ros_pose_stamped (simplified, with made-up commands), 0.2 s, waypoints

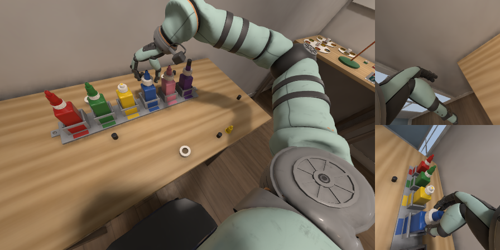R 558 -169 122, 0 -1 -100, 61 79 0, 39, tips 12 14 104, 19 66 105, 3 66 105. L 441 388 285, 0 1 -100, -95 -30 0, 81, tips 13 10 103, 18 -89 104, 3 -90 105. Base. Camera 215 -46 407, 38 -41 -83, -53 -83 17
right_pose: {position: {x: 0.5582, y: -0.1691, z: 0.1217}, orientation: {x: 0.321, y: 0.947, z: -0.003, w: 0.002}}
right_gripper: {position: 0.0393}
right_thumb: {thumb_x: 0.0124, thumb_y: 0.0139, thumb_z: 0.1044}
right_index: {index_x: 0.0186, index_y: 0.0656, index_z: 0.1053}
right_middle: {middle_x: 0.0034, middle_y: 0.0659, middle_z: 0.1051}
left_pose: {position: {x: 0.4409, y: 0.3879, z: 0.2846}, orientation: {x: -0.806, y: 0.593, z: 0.002, w: 0.002}}
left_gripper: {position: 0.0806}
left_thumb: {thumb_x: 0.0127, thumb_y: 0.0103, thumb_z: 0.1033}
left_index: {index_x: 0.0178, index_y: -0.0891, index_z: 0.1042}
left_middle: {middle_x: 0.0035, middle_y: -0.0896, middle_z: 0.1052}
base: {forward: 0.0000, left: 0.0000, turn_left: 0.000}

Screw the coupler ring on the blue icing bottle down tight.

right_pose: {position: {x: 0.5593, y: -0.1688, z: 0.1213}, orientation: {x: 0.122, y: 0.993, z: -0.003, w: 0.002}}
right_gripper: {position: 0.0461}
right_thumb: {thumb_x: 0.0124, thumb_y: 0.0100, thumb_z: 0.1043}
right_index: {index_x: 0.0178, index_y: 0.0688, index_z: 0.1053}
right_middle: {middle_x: 0.0034, middle_y: 0.0694, middle_z: 0.1051}
left_pose: {position: {x: 0.4410, y: 0.3879, z: 0.2846}, orientation: {x: -0.806, y: 0.593, z: 0.002, w: 0.002}}
base: {forward: 0.0000, left: -0.0001, turn_left: 0.000}
